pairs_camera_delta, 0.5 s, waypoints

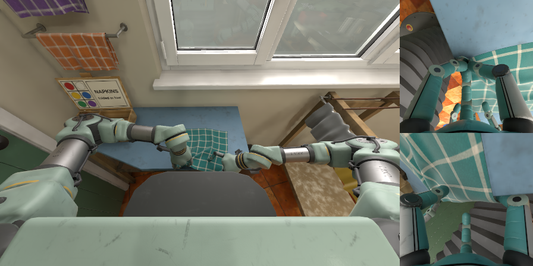R 60 170 633, -66 36 66, 25 93 -25, 65, tips 0 -42 146, 34 20 146, -34 20 146. L -80 148 638, 0 58 82, -26 -79 56, 1, tips 0 11 144, 7 -2 144, -7 -3 144. Base. Head 0 54. Camera 619, 0 -58 -82

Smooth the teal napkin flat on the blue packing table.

R: position x=+6 y=-3 z=-6 grip=-7 thumb thumb_x=+0 thumb_y=+5 thumb_z=-1 index index_x=-4 index_y=-2 index_z=+0 middle middle_x=+5 middle_y=-2 middle_z=+0 | L: position x=+0 y=+0 z=+1 grip=-1 thumb thumb_x=+0 thumb_y=-11 thumb_z=-6 index index_x=-16 index_y=+7 index_z=-10 middle middle_x=+14 middle_y=+8 middle_z=-10 | base forward=+0 left=+0 turn_left=+0.0
